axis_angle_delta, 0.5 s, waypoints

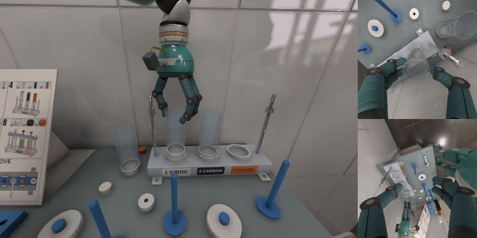R 344 -278 1101, -1 25 -97, -97 25 8, 61, tips 0 -40 145, 12 39 146, -12 39 146. L 497 -9 964, -1 0 -100, 60 80 -1, 43, tips 0 30 145, 12 -30 146, -12 -31 146. Base. Camera 200 -4 1076, 92 -4 -39, -5 -100 0

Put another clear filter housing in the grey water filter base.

right position: 0.2 8.2 -2.7; rotation: -0.18 -0.14 0.97 36.0; gripper: 6.2; thumb: 0.0 0.0 0.0; index: 0.0 0.0 0.0; middle: 0.0 0.0 0.0
left position: 0.1 0.0 0.0; rotation: 0.06 -0.78 -0.63 0.7; gripper: 2.8; thumb: 0.0 -1.6 -0.5; index: 0.0 1.3 -0.3; middle: 0.0 1.4 -0.3
base: -0.1 0.0 0.0
